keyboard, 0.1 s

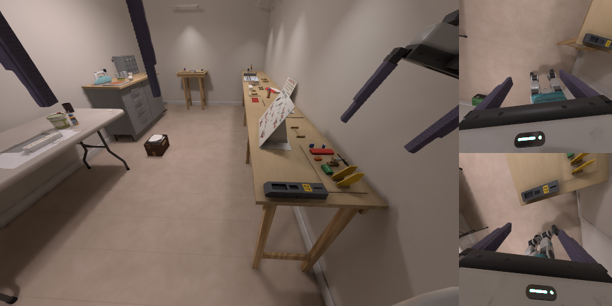R 321 151 295, -28 96 9, 86 29 -43, 128. L -184 57 235, 0 100 0, 94 0 33, 128. Base. Head -19 36. Camera 526, 0 58 81, 100 0 0

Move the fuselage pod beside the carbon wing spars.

R> d7 f11 w4 k2 e4 j2
